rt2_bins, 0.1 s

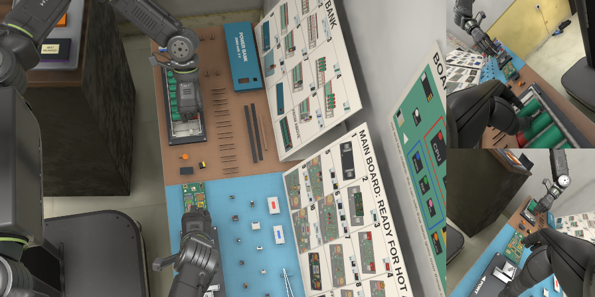R 409 -101 935, 0 0 -100, 9 100 0, 81, tips 13 -10 103, 18 89 104, 3 90 105, -11 90 102, -24 88 86. L 435 230 889, 0 0 -100, 4 100 0, 6, tips 13 -26 104, 13 -52 105, 6 -38 52, -9 -36 47, -18 -35 42. Base. Camera 417 -417 2140, 7 39 -92, 99 -16 1

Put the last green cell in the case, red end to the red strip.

0 128 128 128 128 128 128 0 128 128 128 128 128 128 128 128 128 128 128 128 128 128 128 128 128 128 128 128 128 233 128 130 128 128 126 128 128 128 128 128 128 128 128 128 128 128 128 128
